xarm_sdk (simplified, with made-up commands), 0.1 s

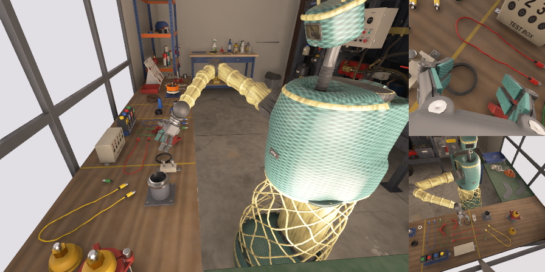R 648 -364 70, 55 3 -83, 6 -100 0, 98. Base. Camera 700 552 651, -27 -82 -51, -95 31 1
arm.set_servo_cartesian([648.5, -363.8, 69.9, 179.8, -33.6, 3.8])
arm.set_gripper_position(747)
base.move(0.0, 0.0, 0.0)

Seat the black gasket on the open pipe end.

arm.set_servo_cartesian([654.1, -369.7, 49.5, 179.9, -33.6, 4.3])
arm.set_gripper_position(445)
base.move(0.1, 0.0, 0.0)
